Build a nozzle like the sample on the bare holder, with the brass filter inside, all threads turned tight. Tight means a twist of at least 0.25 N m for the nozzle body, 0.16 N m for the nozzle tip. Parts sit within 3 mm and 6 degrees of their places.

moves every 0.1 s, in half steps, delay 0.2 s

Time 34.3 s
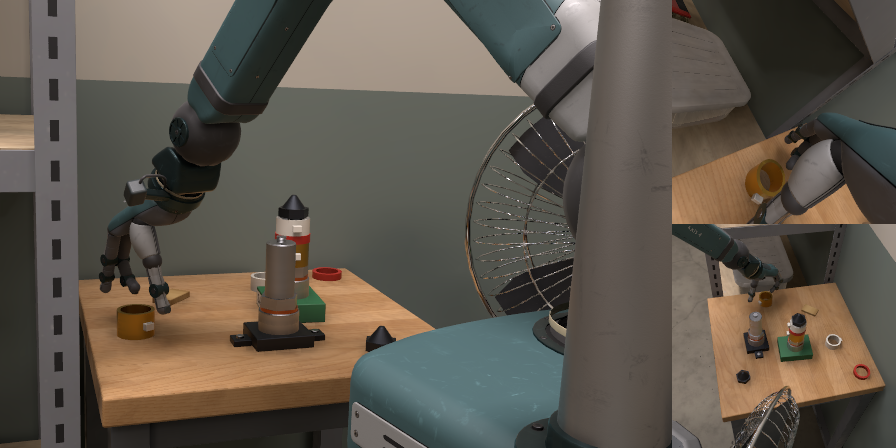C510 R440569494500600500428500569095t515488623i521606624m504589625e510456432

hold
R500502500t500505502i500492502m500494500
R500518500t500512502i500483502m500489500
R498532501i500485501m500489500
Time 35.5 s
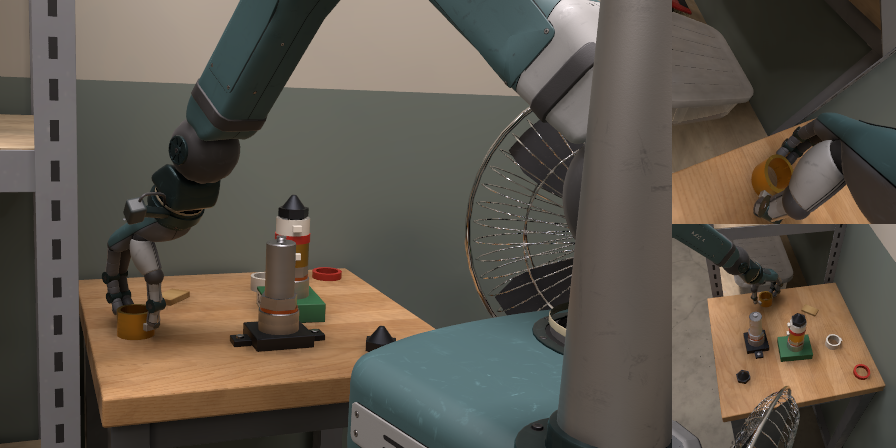C510 R440574494500600500428500569047t516511625i521573626m504573625e509459434

Rt500499500i500499500m500499500
Rt500503499i500494499m500496499
Rt500509498i500490498m500494498
Rt501515498i500490498m500494498
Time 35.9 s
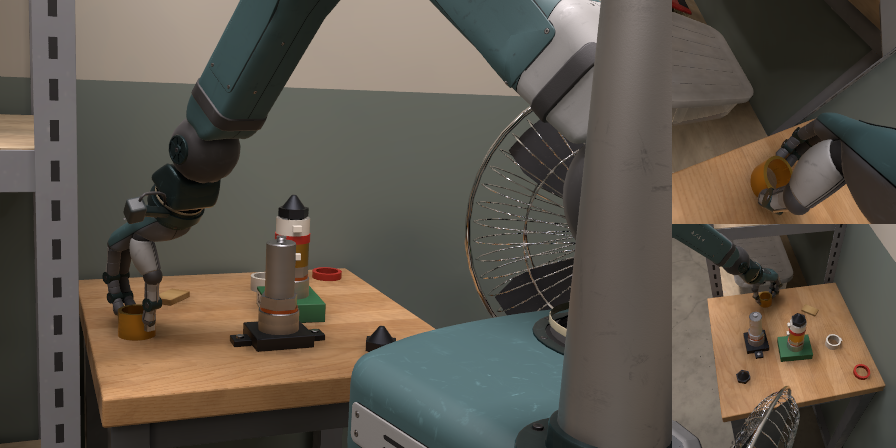C510 R440574494500600500428500569042t516516625i521572626m504572626e509459434

hold
Rt501517498i499490498m500493499
R500496500t501516497
R505478502m501492498
R516458501
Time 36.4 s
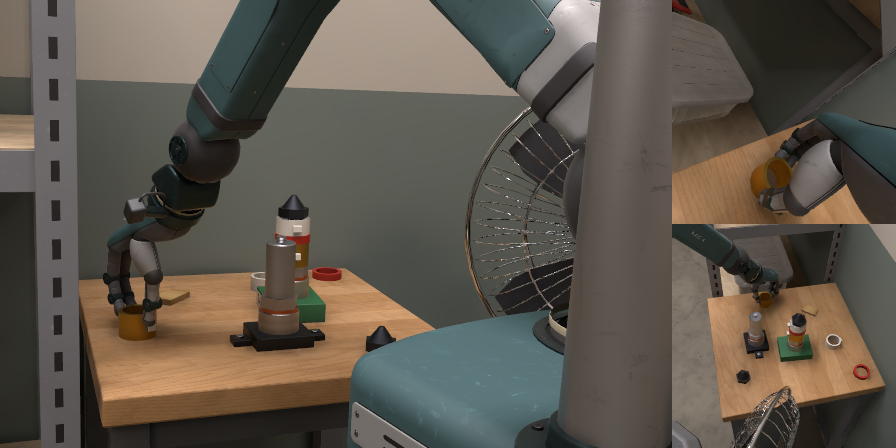C510 R440574494500600500428500569038t516517624i521570625m504570625e509459434

R536438499500504500500
R554426499500508500500
R566420502500510500500
R571420502500510500500
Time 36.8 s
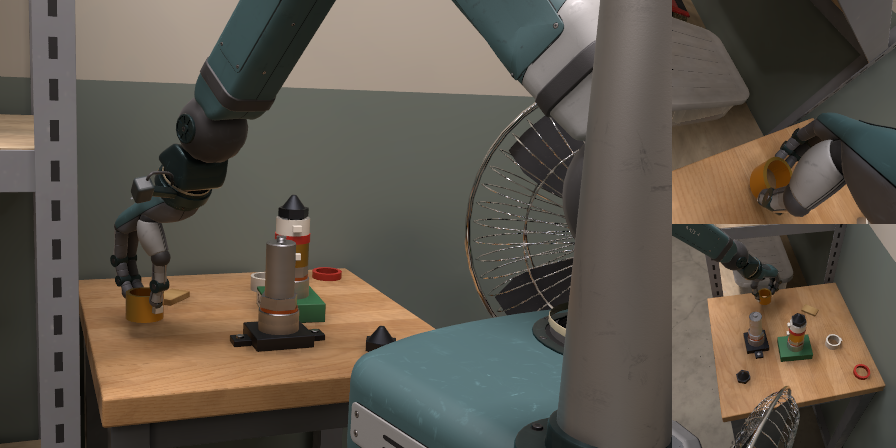C510 R444566494500600500429500570038t516517624i521569625m504569626e513454431

R573424502499510498500
R575426502499512498500
R581430503499512498500
R585438503499514498500
